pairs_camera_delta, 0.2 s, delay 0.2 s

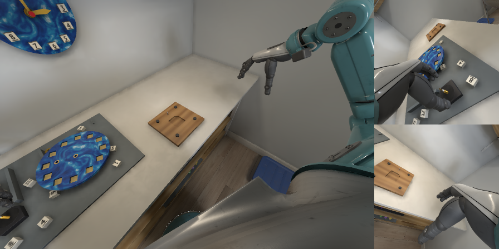R 236 -148 444, 0 63 78, -52 -67 54, 96, tips 15 -12 123, 21 106 124, 4 106 125. L -528 247 328, 0 63 78, -57 64 -52, 68, tips 15 -5 124, 21 -88 126, 4 -88 125. Base. Head -27 51. Camera 487, 0 -62 -78

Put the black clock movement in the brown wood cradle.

L: position x=+0 y=+10 z=+14 thumb thumb_x=+0 thumb_y=+0 thumb_z=+0 index index_x=+0 index_y=+0 index_z=+0 middle middle_x=+0 middle_y=+0 middle_z=+0 | base forward=+0 left=+0 turn_left=+0.0
